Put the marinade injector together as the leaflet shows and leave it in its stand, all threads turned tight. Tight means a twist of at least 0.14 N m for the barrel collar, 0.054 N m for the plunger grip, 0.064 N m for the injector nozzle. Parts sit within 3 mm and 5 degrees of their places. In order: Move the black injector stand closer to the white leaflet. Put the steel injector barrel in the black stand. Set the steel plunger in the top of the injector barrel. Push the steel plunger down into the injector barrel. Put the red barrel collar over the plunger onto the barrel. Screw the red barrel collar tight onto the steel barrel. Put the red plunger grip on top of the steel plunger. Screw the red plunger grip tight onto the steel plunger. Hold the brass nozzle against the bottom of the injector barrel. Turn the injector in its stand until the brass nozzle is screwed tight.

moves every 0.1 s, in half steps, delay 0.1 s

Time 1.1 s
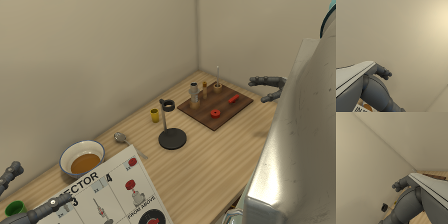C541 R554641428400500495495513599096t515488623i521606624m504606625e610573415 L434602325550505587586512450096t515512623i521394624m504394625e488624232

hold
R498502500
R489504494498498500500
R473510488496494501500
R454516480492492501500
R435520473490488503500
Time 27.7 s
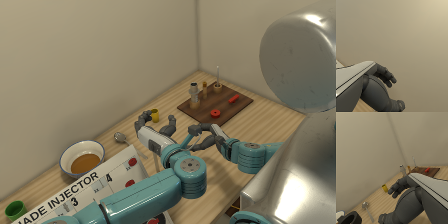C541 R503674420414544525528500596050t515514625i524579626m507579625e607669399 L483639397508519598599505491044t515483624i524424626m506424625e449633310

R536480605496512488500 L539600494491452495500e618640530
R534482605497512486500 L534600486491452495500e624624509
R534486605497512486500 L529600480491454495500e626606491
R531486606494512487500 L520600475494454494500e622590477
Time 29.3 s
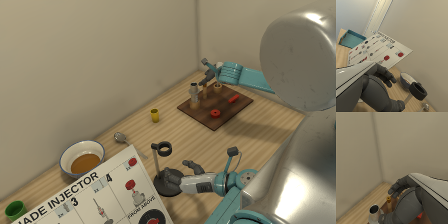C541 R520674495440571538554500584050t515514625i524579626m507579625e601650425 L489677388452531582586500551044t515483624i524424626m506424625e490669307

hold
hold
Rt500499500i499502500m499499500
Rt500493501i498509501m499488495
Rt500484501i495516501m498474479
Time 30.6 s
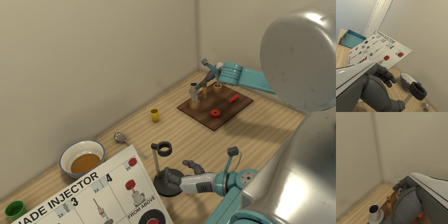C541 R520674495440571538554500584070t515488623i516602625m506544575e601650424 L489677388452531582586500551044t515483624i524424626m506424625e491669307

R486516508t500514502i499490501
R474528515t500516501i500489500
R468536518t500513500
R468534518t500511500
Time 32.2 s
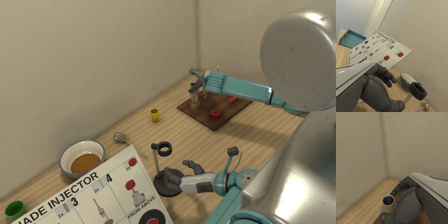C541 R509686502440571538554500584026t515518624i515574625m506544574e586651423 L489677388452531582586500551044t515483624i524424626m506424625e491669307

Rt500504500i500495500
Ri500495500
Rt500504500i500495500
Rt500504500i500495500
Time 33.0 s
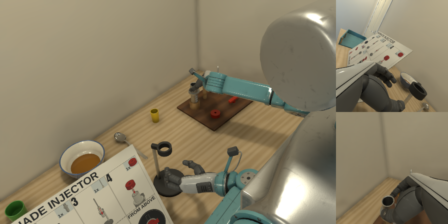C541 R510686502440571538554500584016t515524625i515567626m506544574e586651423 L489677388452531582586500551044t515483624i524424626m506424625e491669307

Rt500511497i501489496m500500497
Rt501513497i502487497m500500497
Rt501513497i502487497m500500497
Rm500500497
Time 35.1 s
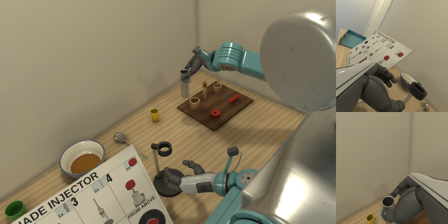C541 R499647465430571507510500600015t515525624i515565625m506545562e597643429 L489677388452531582586500551044t515483624i524424626m506424625e490669307

R469470406498472499500
R470474404498472499500e483498501
R470478404500472500500e480498502
R470480404499472502500
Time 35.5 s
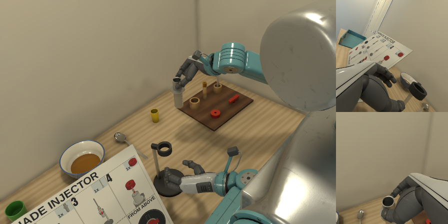C541 R493642447430571494492500600015t515525624i515565625m506545562e594643429 L489677388452531582586500551044t515483624i524424626m506424625e491669307

R469484401499472502500
R469488401500472500500
R469494401500470500500
R468500403498470499500e462506488
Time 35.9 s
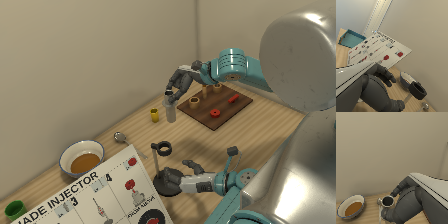C541 R486639423433571478469500595015t515525624i515565625m506545562e585645427 L489677388452531582586500551044t515483624i524424626m506424625e490669307

R470504408498474499500e465506488
R475506426500480500500e472506488
R483506447500484500500
R492504474
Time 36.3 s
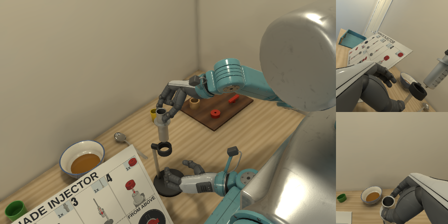C541 R481640407437571469456500590015t515525624i515565625m506545562e580646425 L489677388452531582586500551044t515483624i524424626m506424625e491669307

hold
hold
hold
R500512500502500501500
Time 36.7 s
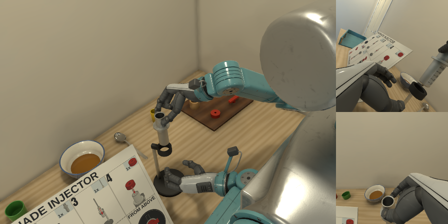C541 R481641405438571467453500588015t515525624i515565625m506545562e579646424 L489677388452531582586500551044t515483624i524424626m506424625e491669307

R498524499503500499500
R500532500
R500536500
R500548500
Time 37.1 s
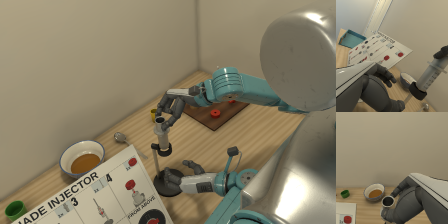C541 R480647405438572468453500588015t515525624i515565625m506545562e581649423 L489677388452531582586500551044t515483624i524424626m506424625e491669307

R500558500t503513497
R502558501
R502552501e522516490
R500540500e516510493
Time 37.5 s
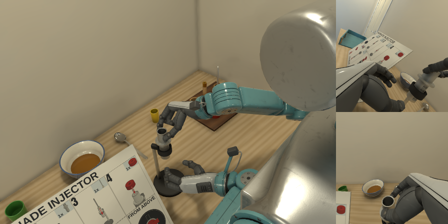C541 R481659405438572468453500588015t516525624i515565625m506545562e586654420 L489677388452531582586500551044t515483624i524424626m506424625e490669307

R500528500e510508495
R500516500e507504497
hold
hold
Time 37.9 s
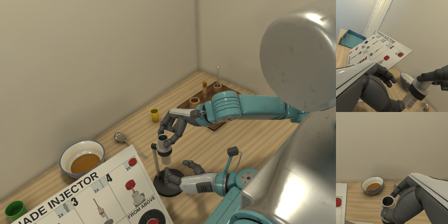C541 R480663405438572468453499588015t516525624i515566626m506545562e588655419 L489677388452531582586500551044t515483624i524424626m506424625e490669307

hold
Rt501507499i501494499
Rt499500500i500499500
Rt500499500i500501500
Rt500498500i500501500
Rt500498500i500502500
Rt500497500i500503500
Rt500494500i500508500m500499504
Rt500495500m500499506
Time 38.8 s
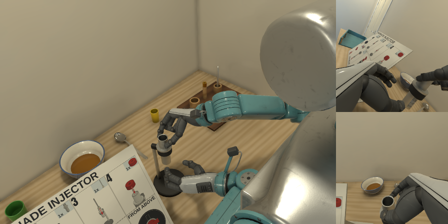C541 R480663405438572468453499588020t515522624i515569626m506545562e588655419 L489677388452531582586500551044t515483624i524424626m506424625e491669307

Rt500498500m500500507
Rm500500506
Rm500500506
hold
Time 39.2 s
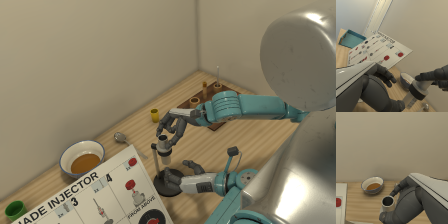C541 R480663405438572468453499588026t515519624i515575626m506544571e588655419 L489677388452531582586500551044t515483624i524424626m506424625e491669307

hold
Rm500500501
R502498501
R503496502
R515484507
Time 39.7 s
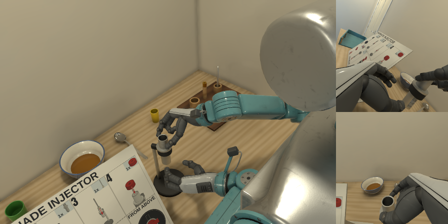C541 R481662405438572468453499588026t515519624i515575626m506544574e588655419 L489677388452531582586500551044t515483624i524424626m506424625e491669307

R528466515
R544464535500506500500
R558476562500516500500
R564494579500524500500e568482519
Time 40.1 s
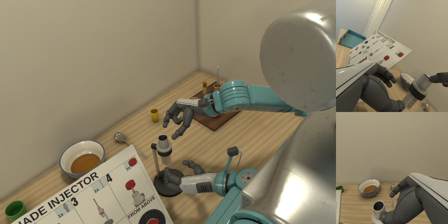C541 R489656413436572471458499591026t515519624i515575626m506544574e595652423 L489677388452531582586500551044t515483624i524424626m506424625e490669307

R561504587500526500500e569480514
R557510590500526500500e567482509
R556512591500528500500e563482504
R556516591500528500500e560480502
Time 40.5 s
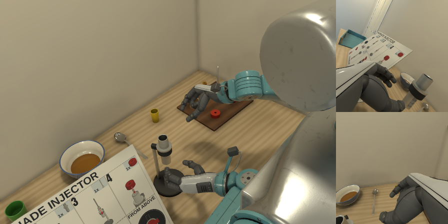C541 R502658432432571484476500597026t515519624i515575626m506544574e610647425 L489677388452531582586500551044t515483624i524424626m506424625e490669307

R556518591500528500500e554480500
R555518590500526500500
R555520590500526500500
R555520590500528500500
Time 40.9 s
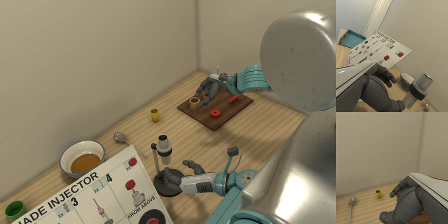C541 R514662452430571497496500600026t515519624i515575626m506544574e620643425 L489677388452531582586500551044t515483624i524424626m506424625e490669307

R553520589502528501500
R552522591502528501500e522486499
R552524591500528500500
R551524593500528500500
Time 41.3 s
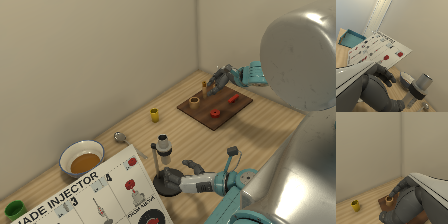C541 R525666472430571511516500599026t515519624i515575626m506544574e625641425 L489677388452531582586500551044t515483624i524424626m506424625e490669307

R549524592500526500500
R547526591500526500500
R547528591500528500500e486506503
R545532591500528500500e478508505
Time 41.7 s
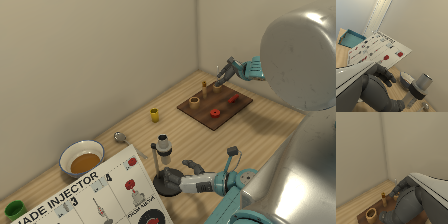C541 R535672492433571524535500594026t515519624i515575626m506544574e624641425 L489677388452531582586500551044t515483624i524424626m506424625e491669307

R542532592502528501500e471512505
R539536592503528499500e459514505
R534542589501528498500
R524544579500524500500
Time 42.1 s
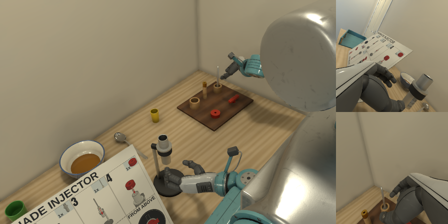C541 R544680512440571537552500585026t515519624i515575626m506544574e616644426 L489677388452531582586500551044t515483624i524424626m506424625e491669307

R510542560502520501500
R500532535502514501500
R496516514
hold
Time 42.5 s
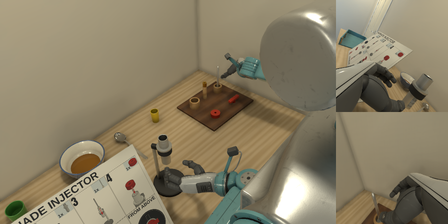C541 R546686521443570543561500579026t515519624i515575626m506544574e607646427 L489677388452531582586500551044t515483624i524424626m506424625e491669307

hold
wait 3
R498500499
hold
hold
